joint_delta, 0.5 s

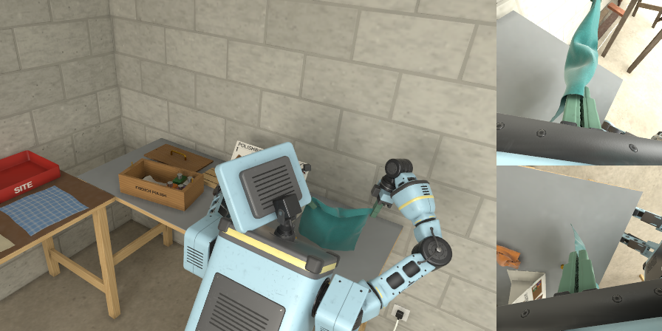R joints 141 34 -70 80 115 -115 -54, 510 -188 290, -8 20 -98, -92 -38 0, 2. L joints 118 29 -43 121 91 -87 -155, 425 23 288, 28 -68 -67, -92 -39 1, 2. Torso joints 337. Base. Camera -804 -409 1137, 75 45 -48, 54 -84 6

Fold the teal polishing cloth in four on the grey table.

R505498502496501497501501 L502492506501495489502501 T496 B500500500
